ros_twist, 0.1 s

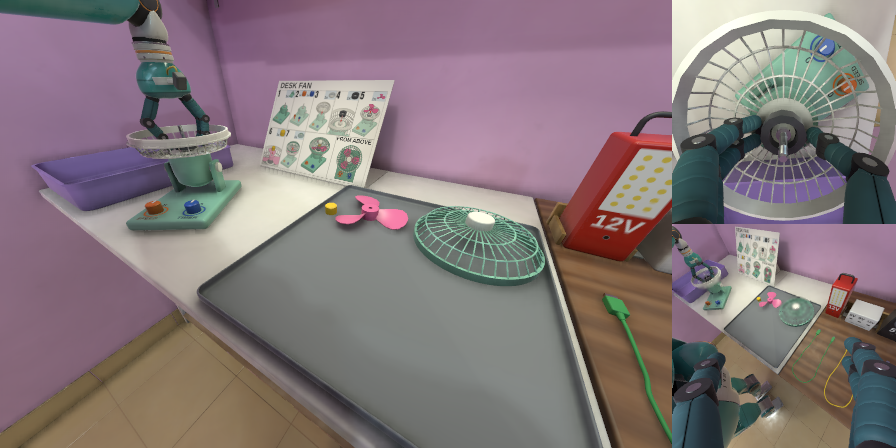R 308 -188 426, 39 63 -67, 79 -60 -11, 126, tips 0 -75 146, 12 74 147, -12 74 147. L 295 697 145, 0 0 -100, -99 -12 0, 49, tips 0 33 145, 12 -32 146, -12 -33 146. Base. Head 46 32. Camera 170 64 257, 59 61 -53, 72 -70 0

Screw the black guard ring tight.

right_twist: {linear: {x: 0.000, y: 0.000, z: 0.000}, angular: {x: 0.00, y: 0.00, z: 0.00}}
right_gripper: {position: 0.126}
right_thumb: {thumb_x: 0.000, thumb_y: 0.000, thumb_z: 0.000}
right_index: {index_x: 0.000, index_y: 0.000, index_z: 0.000}
right_middle: {middle_x: 0.000, middle_y: 0.000, middle_z: 0.000}
left_twist: {linear: {x: 0.000, y: 0.000, z: 0.000}, angular: {x: 0.00, y: 0.00, z: 0.00}}
left_gripper: {position: 0.041}
left_thumb: {thumb_x: 0.000, thumb_y: -0.022, thumb_z: 0.004}
left_index: {index_x: 0.000, index_y: 0.023, index_z: 0.001}
left_middle: {middle_x: 0.000, middle_y: 0.018, middle_z: 0.001}
cmd_vel: {linear: {x: 0.000, y: 0.000}, angular: {z: 0.00}}
head: {pan: 0.00, tilt: 0.00}
